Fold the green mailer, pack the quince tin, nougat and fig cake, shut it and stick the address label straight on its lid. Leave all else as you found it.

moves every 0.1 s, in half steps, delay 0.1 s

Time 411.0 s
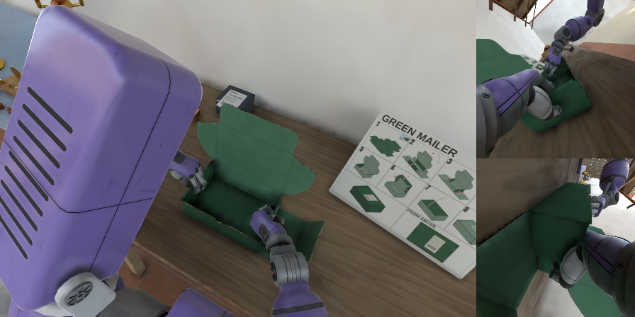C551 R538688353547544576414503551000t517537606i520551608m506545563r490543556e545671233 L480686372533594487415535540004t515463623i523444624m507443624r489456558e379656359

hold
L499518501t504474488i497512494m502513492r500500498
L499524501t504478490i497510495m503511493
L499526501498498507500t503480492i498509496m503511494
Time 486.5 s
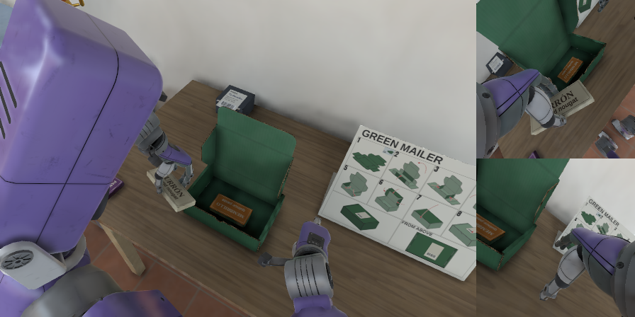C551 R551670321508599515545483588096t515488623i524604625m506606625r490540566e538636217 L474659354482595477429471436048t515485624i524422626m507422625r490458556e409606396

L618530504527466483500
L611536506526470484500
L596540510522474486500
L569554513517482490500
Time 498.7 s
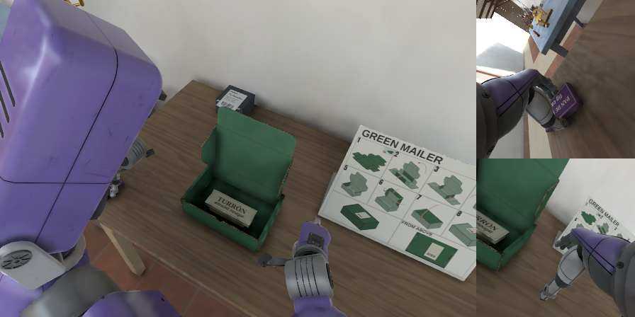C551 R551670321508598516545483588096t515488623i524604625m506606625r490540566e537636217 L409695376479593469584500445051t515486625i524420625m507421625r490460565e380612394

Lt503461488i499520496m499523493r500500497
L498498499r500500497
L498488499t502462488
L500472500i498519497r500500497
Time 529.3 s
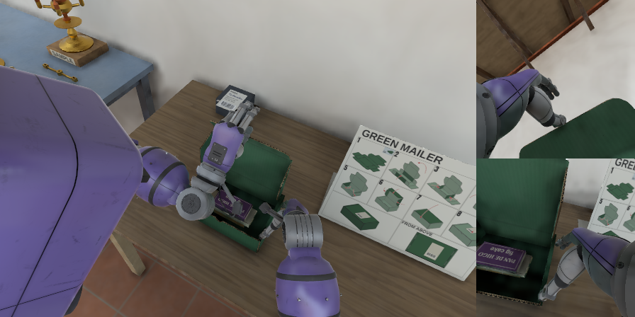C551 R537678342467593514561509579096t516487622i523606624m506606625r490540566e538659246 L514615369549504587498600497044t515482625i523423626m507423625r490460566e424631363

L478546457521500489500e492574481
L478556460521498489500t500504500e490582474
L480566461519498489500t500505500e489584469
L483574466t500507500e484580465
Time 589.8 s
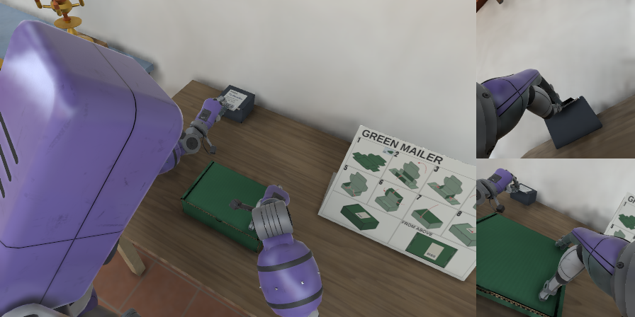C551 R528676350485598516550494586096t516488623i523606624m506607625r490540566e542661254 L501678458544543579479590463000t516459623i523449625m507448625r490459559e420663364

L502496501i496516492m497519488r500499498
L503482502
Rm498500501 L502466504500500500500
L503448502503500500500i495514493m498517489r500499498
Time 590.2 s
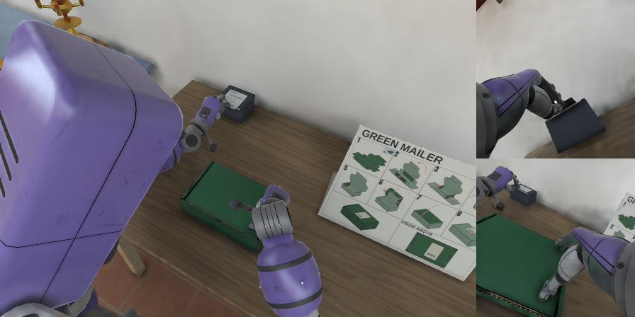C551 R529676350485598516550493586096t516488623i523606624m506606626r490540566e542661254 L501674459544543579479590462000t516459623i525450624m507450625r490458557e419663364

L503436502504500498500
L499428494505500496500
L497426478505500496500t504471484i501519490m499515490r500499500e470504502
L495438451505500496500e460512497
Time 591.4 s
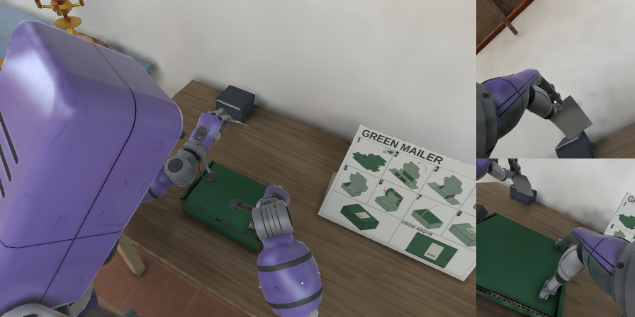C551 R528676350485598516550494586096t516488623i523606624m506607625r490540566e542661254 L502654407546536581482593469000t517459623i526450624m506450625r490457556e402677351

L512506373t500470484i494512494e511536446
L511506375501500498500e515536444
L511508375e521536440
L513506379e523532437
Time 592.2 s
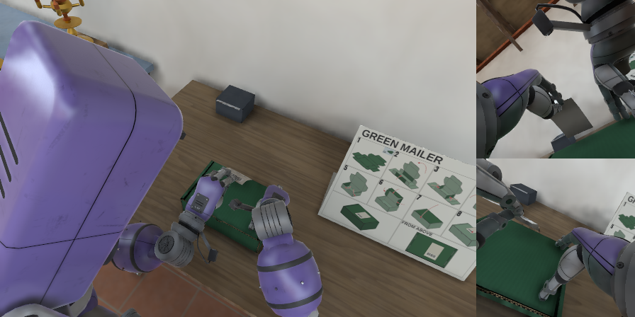C551 R528676350485598516550494586096t516488623i523606624m506607625r490540566e542661254 L505656357546534582483594470000t515459623i527451624m506450625r490457556e409690327

hold
L503502500
hold
hold
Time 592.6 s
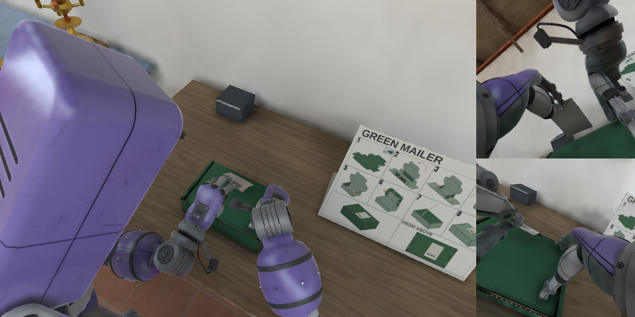C551 R529676350485598516550493586096t516488623i523606624m506606626r490540566e542661254 L506656356546534582483594470000t515459623i527451624m506449625r490457556e410690326

Rm498500500
L502502501
L502510501500500497500
L502520501498498496500
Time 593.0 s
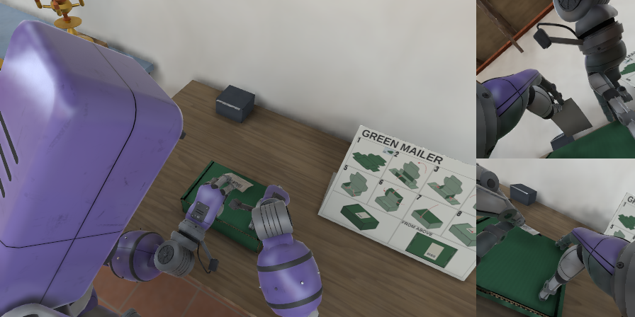C551 R529676350485598516550493586096t516488623i523606624m506606625r490540566e542661254 L506657356547534582484594470000t515459623i527451624m506449625r490457556e410690325

L502530501496498495500
R500512500496498502500m499500501 L501538496495500496500i492514493m499518488
R493508502499486494500 L496540489490500503500
R484502505501472488500 L492540484485500506500
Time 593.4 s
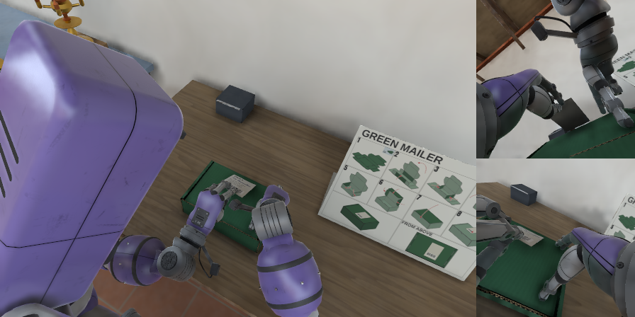C551 R528676350487598516546491588096t516488623i523606624m505607626r490540566e542661254 L505664354547537580486593466000t515459623i527451624m506450625r490457556e408691323

R474500508502458484500t499500500 L491538483476500512500e493506477
R470500507501448483500t499500500m501500499 L491536485469498517500e499506474
R471502505499450484500 L495530491473500515500t503470484i492515492
R479504504499460489500 L498520496481500511500
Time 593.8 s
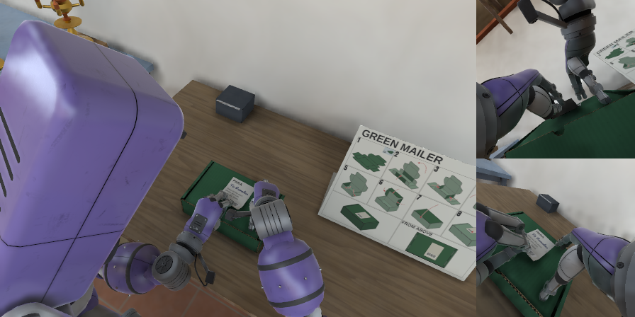C551 R522676352494599513513488598096t515487623i523606624m506606625r490540566e544658255 L503673351542555572477583449000t515459623i526451624m506449625r490457556e407692318

R486508505493474492500 L498510496490500507500
R495512504488490496500 L498504499
R498516503486496499500
R499516502487496500500t499502501
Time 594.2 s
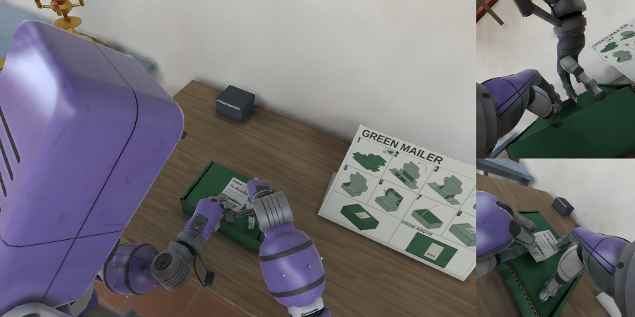C551 R521677352497600505500495600096t516486623i523606624m506607624r490540566e545656259 L503674351540560569474580446000t515459623i523450624m506449625r490457556e407692317

R499518502490498500500
hold
R498518499m501500502
hold
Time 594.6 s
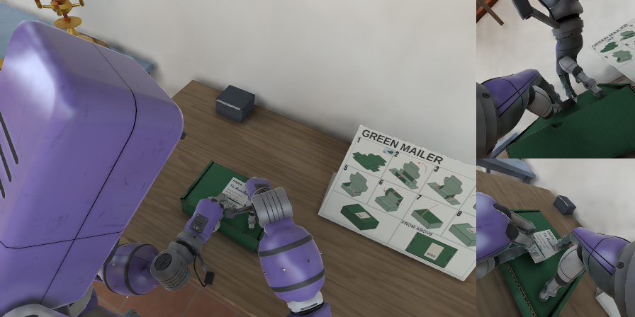C551 R521677353498600504500496600096t515488623i523606624m505606624r490540566e545656260 L503674351540560569474580446000t515459623i523450624m506449625r490457556e407692317

Rt501500500m502500502
Rm502501502
Rm502501502
Rm502501502
Rm502501502
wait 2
Rt499500500m502502501
Li497515492m498519487
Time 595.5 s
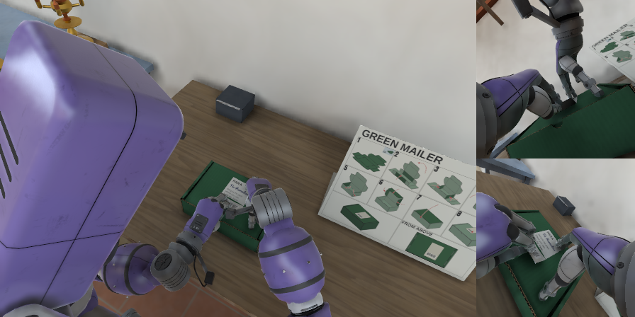C551 R521676353498600505500495600096t516488623i523606624m506606626r490540566e545656260 L503674351540560569474580446000t515459623i523450624m506449625r490457556e407692317

Rm503502501
hold
hold
Rm503503501
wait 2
Rm502503500
hold
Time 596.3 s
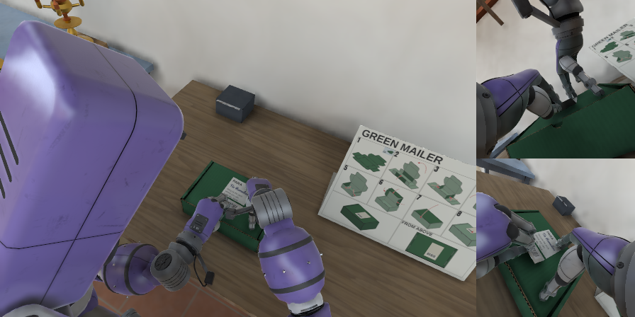C551 R521677353498600505500495600096t515488623i523606624m506606625r490540566e545656260 L503674351540560569474580446000t515459623i521450624m507449625r490457556e407692317

hold
Lt502479490i500511495m498514491
L499498502t500494498i500503499m499504498
Rt501500500m502503501 L500496503497500500500t500501500i499499500m500499500
L502494504493500502500t500501500i498498500m500498500
L501494506480504500500t500501500i499498500m500498500
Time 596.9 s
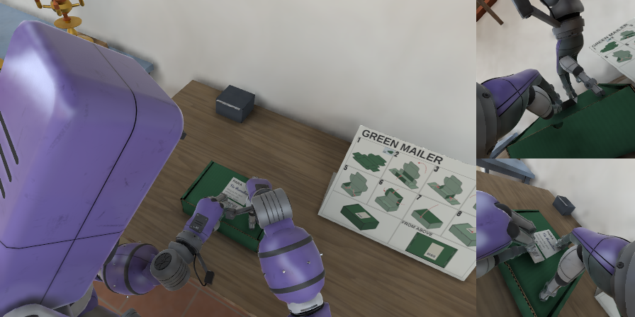C551 R521677353498600505500495600096t515488623i523606624m506606625r490540566e545656260 L503674351540561568474579445000t515461623i521449624m506448625r490457556e408692316

L497496508464510498500t500502500i499497500m500498500e506498505
L495496509448516498500t500506500i500493500m500493500r500501502e508492539
L494496511438518498500t500507500i501493501m500492500r500501505e510484569
Rm502503500 L494496508440518497500t499508500i503494501r500501505e507486556
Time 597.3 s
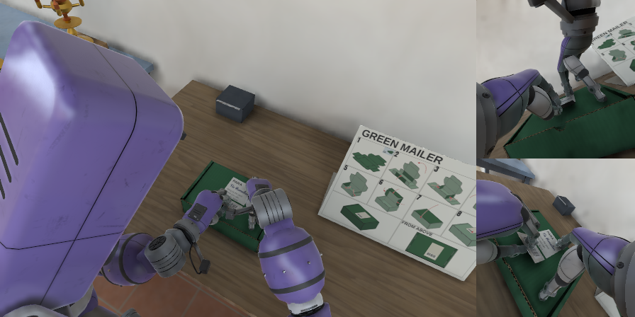C551 R521676353498600505500495600096t515488623i523606624m506606625r490540566e545656260 L503674351545578543469559426006t515465624i520444624m506444625r490457557e410691324

L493496502446516494500t499506501i502496501r500501505e502492527
L493494492465510486500t499506501i502498500r500501505
Rt499500500 L494492485485502481500t499506501r500501504
L499496489495496484500t500499500r500501503
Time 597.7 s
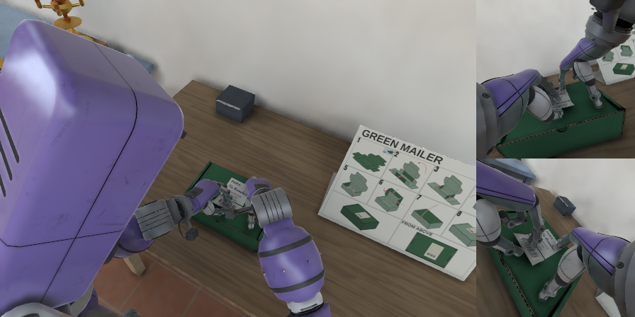C551 R520677353498600505500495600096t516488623i523606624m508609624r490540566e545656260 L502673350554583512464536414017t515472624i523439625m506439625r490459564e408690325

Rm499499502 L505500494497496488500t500496500
Rm499498502 L505500496499498492500
hold
Rm498497502
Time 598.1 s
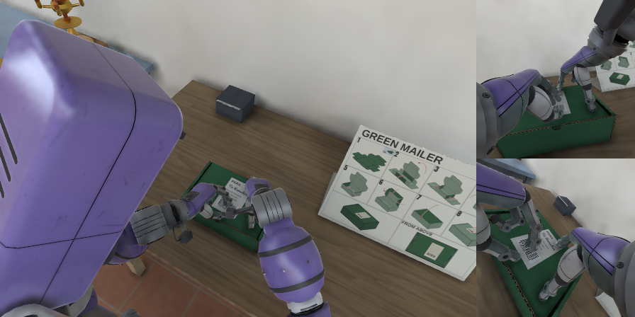C551 R520677353498600505500495600096t515488623i523606624m508610625r490540566e545656260 L503672348561578512469537412015t515469624i524439625m506439625r490460566e406691322

Lt500499500
Rm498496502
hold
Rm498495502
Rm498494502
Rt501500500
L502502504
Rm498493502 L504502521
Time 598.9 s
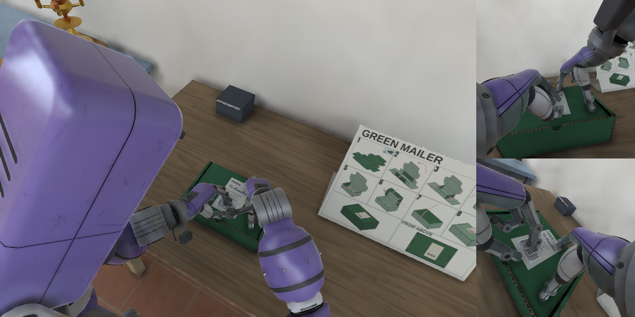C551 R520677353497600505499495600096t515488623i523606624m507609625r490540566e545656260 L503672348561578512469537412013t515468624i524439625m506439625r490460566e406691322

L509500545
Rm498492502 L515498569500498500500
Rm498492502 L519498587e510484553
Rm498491502 L517502586500498500500e505482552
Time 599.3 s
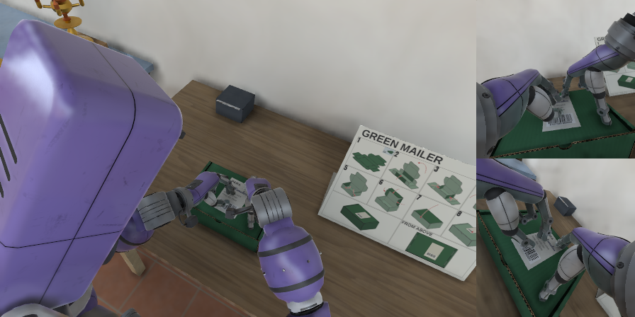C551 R520677353497600505499495600096t515488623i523606624m507609625r490540566e545656260 L506672362561579512470537412013t515468624i524439625m506439625r490460566e408689331

L515506579
Rm498491502 L512514557
L506522528
Rm498490502 L498520499
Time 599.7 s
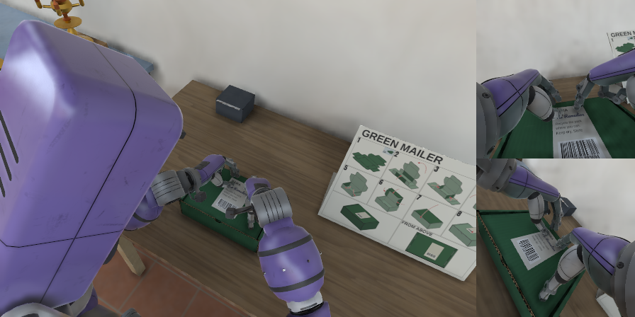C551 R520677353497600505499495600096t515487623i523606624m507608625r490540566e545656260 L508675374561578512470537412013t515467624i524439625m506439625r490460566e408686336

Rt500501500 L494512475
L492510458t498504501
Rm498489503 L489508446
R504518495 L488508440t497508502e490512464
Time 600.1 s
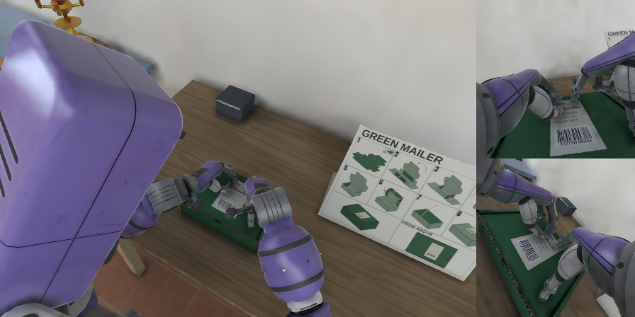C551 R520677353497600505499495600096t515488623i523606624m506608625r490540566e545656260 L506676367561578513471537412008t517462623i524439625m506439625r490460566e406689331

L488508437t497509502e490512464
L489508446t497510502e490510467
Rm498488503 L491508455t496511502e493508470
L495508471t496512503e496504479
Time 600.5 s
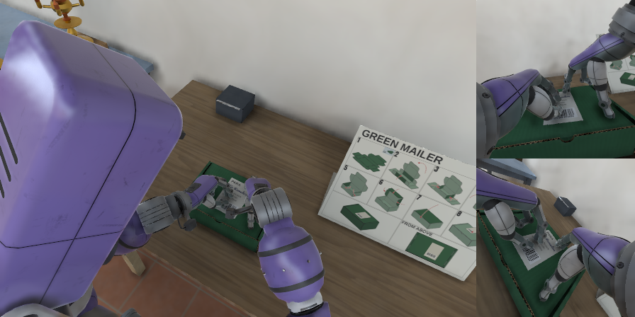C551 R520677353497600505499495600096t515488623i523606624m506608625r490540566e545656260 L503676355561578513471538412009t516463623i524439625m506439625r490460566e404691324

L498508486t496512503e497502490
Rm498488502 Lt496513503e500500497
Rm498488502 Lt495514502
Lt495516502i500499500m500499500
R504508495m498488502 L504498498t495524502i500493500m500493500
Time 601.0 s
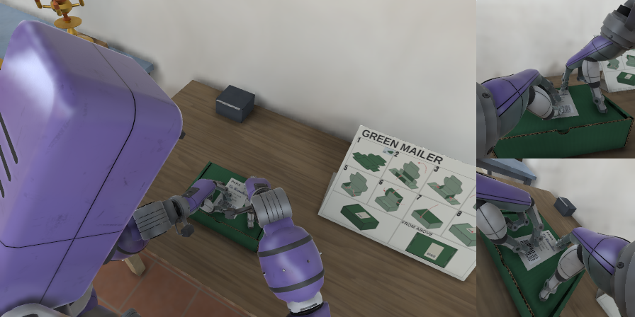C551 R520677353497600505499495600096t515488623i523606624m506607625r490540566e545656260 L502676354561578513471538412009t516464623i524439625m506439625r490460566e403691323

R504494495m498487502 L503486500t495531501i500487500m500488500
R514472488495502504500 L499468512502504504500t496536498i500483500m500484500
R526448479502504504500m499495501e521470483 L492452527505508506500t497530496m500488500
R548438461509508505500m501507499 L476446555513518510500t501506499
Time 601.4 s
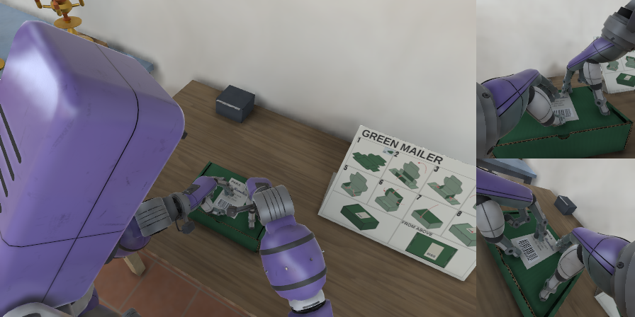C551 R522672351496600504500496600096t515488623i523606624m505595627r490540566e547652258 L502671356560579512468538413056t512496624i524425625m506425625r490460566e407689328

R571444441517512508500t500499500m502511498 L456454580519530515500t503489501e439448609
R582454429520512510500 L431460590524538518500t503483502
R586458427523512510500m501505499 L407462585525540519500
R567468443517510508500 L397466562525538517500
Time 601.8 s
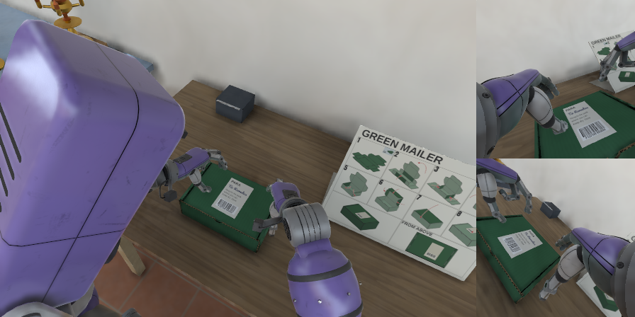C551 R537660338491598517509483598096t515488623i523606624m506605625r490540566e551648236 L491661373553584512445545430053t514489624i524421625m506421625r490460566e386674351

R546480460511508506500 L396468544525536517500
R527490478506504502500 L417474532519530515500
L449482524511520511500
L475492516506512505500
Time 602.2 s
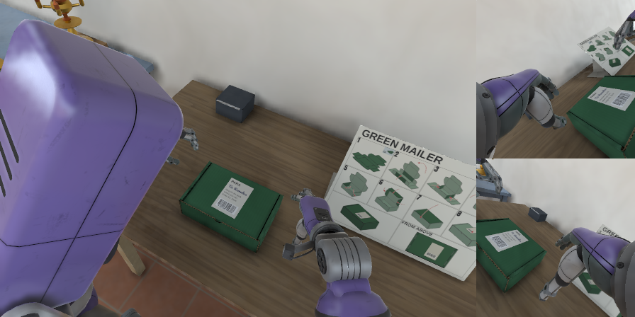C551 R546656331490596526514476596096t515487623i523606624m506606625r490540566e551645226 L471655382546587514425547453050t515486624i524421625m506421625r490460566e361653355

L491498508502504501500
hold
R500500500
hold
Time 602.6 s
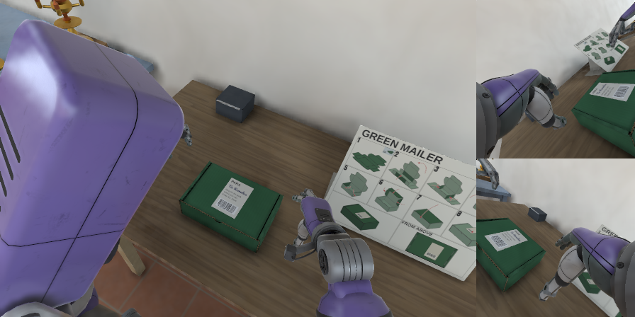C551 R546656331490596525514476596096t515487623i523606624m506606625r490540566e551645227 L469654384546588514423547457050t515486624i524421625m506421625r490460566e359651355

hold
hold
hold
hold
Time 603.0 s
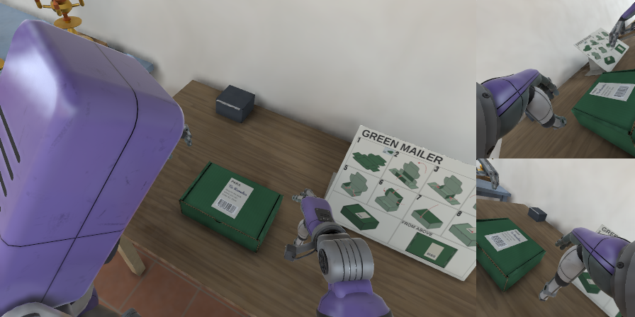C551 R546656331490596525514476596096t515487623i523606624m506606625r490540566e551645227 L469654384546588514423547456050t515486624i524421625m506421625r490460566e359651355

hold
hold
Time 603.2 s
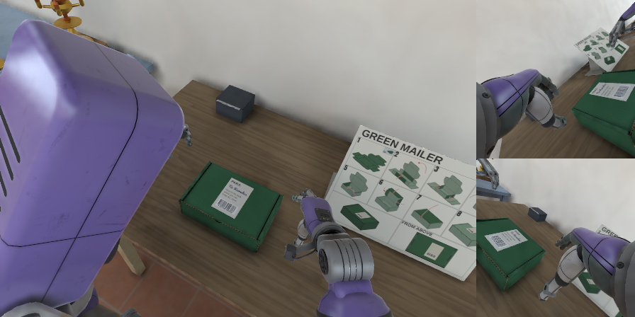C551 R546656331490596525514476596096t515487623i523606624m506606625r490540566e551645227 L469654384546588514423547456050t515486624i524421625m506421625r490460566e359651355

hold
hold
hold
hold
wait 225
done
